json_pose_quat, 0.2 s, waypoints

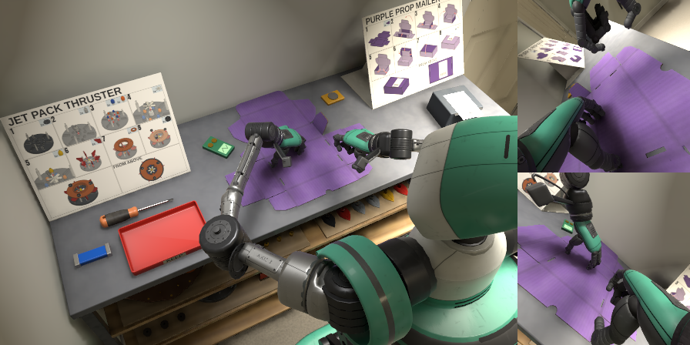R 447 -70 83, 14 3 -99, 98 15 15, 32, tips 15 14 109, 16 80 109, 6 44 74, -10 40 66, -22 39 60. L 573 47 16, 15 -1 -99, -13 99 -4, 76, tips 15 0 124, 20 -90 125, 4 -90 125, -12 -86 122, -27 -87 109. Base. Camera -149 503 1035, 55 -27 -79, -43 -90 1
{"right": {"position": [0.447, -0.070, 0.083], "rotation": [0.045, 0.648, 0.758, 0.058], "gripper": 0.032, "thumb": [0.015, 0.014, 0.109], "index": [0.016, 0.080, 0.109], "middle": [0.006, 0.044, 0.074], "ring": [-0.010, 0.040, 0.066], "little": [-0.022, 0.039, 0.060]}, "left": {"position": [0.573, 0.047, 0.016], "rotation": [0.077, -0.069, 0.995, -0.013], "gripper": 0.076, "thumb": [0.015, 0.000, 0.124], "index": [0.020, -0.090, 0.125], "middle": [0.004, -0.090, 0.125], "ring": [-0.012, -0.086, 0.122], "little": [-0.027, -0.087, 0.109]}, "base": [0.000, 0.000, 0.000]}

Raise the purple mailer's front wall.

{"right": {"position": [0.440, -0.046, 0.054], "rotation": [0.039, 0.684, 0.727, 0.044], "middle": [0.006, 0.044, 0.075], "little": [-0.021, 0.039, 0.060]}, "left": {"position": [0.573, 0.048, 0.002], "rotation": [0.072, -0.068, 0.995, 0.003], "gripper": 0.074, "thumb": [0.015, -0.002, 0.125], "index": [0.021, -0.091, 0.126]}}
